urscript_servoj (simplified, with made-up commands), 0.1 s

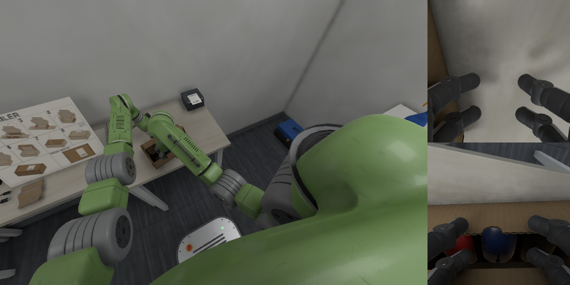R joints -24 -9 62 65 43 -130 -32, 527 -19 858, 24 4 -97, -21 98 -1, 56, tips 18 -36 146, 18 36 146, -18 37 147, -18 -36 147. L joints -11 50 16 27 162 99 -9, 709 24 824, 13 -24 -96, 98 20 8, 36, tips 19 26 146, 18 -26 147, -18 -26 146, -18 26 146. Torso joints 646. Base. Camera 98 -33 1481, 49 -26 -83, -46 -89 0
right: servoj([-0.4164, -0.1494, 1.0755, 1.1264, 0.7587, -2.2751, -0.5660])
right: rq_move(142)
right: set_thumb([0.018, -0.036, 0.146])
right: set_index([0.018, 0.036, 0.146])
right: set_middle([-0.018, 0.037, 0.147])
right: set_ring([-0.018, -0.036, 0.147])
left: servoj([-0.1898, 0.8716, 0.2790, 0.4719, 2.8215, 1.7340, -0.1584])
left: rq_move(183)
left: set_thumb([0.019, 0.026, 0.146])
left: set_index([0.018, -0.026, 0.147])
left: set_middle([-0.018, -0.026, 0.146])
left: set_ring([-0.018, 0.026, 0.146])
set_torso([0.646])
set_base([0.000, 0.000, 0.0000])

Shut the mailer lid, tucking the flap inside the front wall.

right: servoj([-0.4149, -0.1441, 1.0744, 1.1214, 0.7597, -2.2753, -0.5671])
right: rq_move(141)
left: servoj([-0.1911, 0.8504, 0.2903, 0.4863, 2.8214, 1.7330, -0.1534])
left: rq_move(173)
left: set_index([0.018, -0.031, 0.147])
left: set_middle([-0.018, -0.027, 0.147])
set_base([0.000, 0.000, 0.0001])
